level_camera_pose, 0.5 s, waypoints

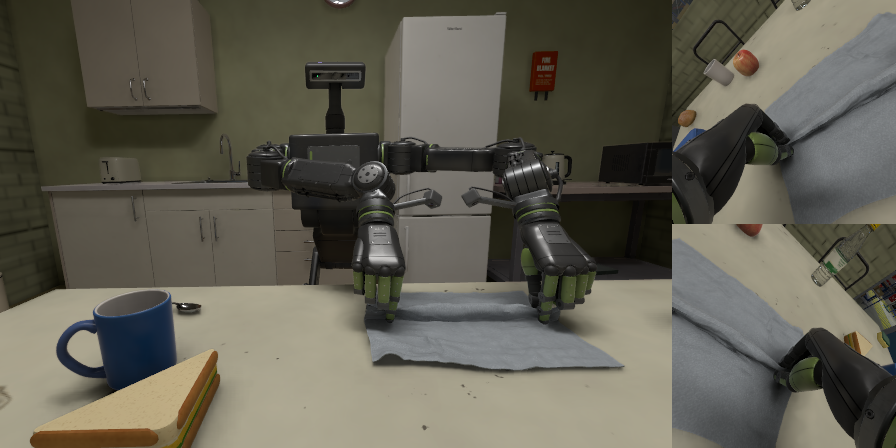R 79 223 445, 0 100 0, -5 0 -100, 0, tips 15 38 125, 17 53 126, 6 44 75, -10 40 66, -21 39 59. L 315 223 436, -1 100 0, 7 0 100, 0, tips 15 -40 125, 16 -56 127, 6 -44 74, -10 -40 67, -22 -39 59. Camera 989, 0 18 98, 100 2 0
R520556361500600500495500400000t500500500i500500500m500500500r500500500l500500500 L579556359499600500507500600000t500500500i500500500m500500500r500500500l500500500

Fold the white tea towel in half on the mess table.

R520548361500600500495500400000t501519494i503483494m500500497r500500498l500500498 L579548359500600500506500600000t502479492i504522491m500500494r500500494l501499497
